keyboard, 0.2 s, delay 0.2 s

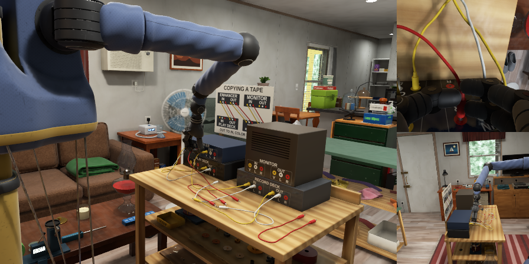R -18 402 1640, -8 95 31, -62 -29 73, 0, tips 0 -14 157, 15 5 160, -15 13 159. Base. Camera 1319, 1 18 98, 100 -3 0

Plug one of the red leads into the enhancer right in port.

> d2 w1 x1
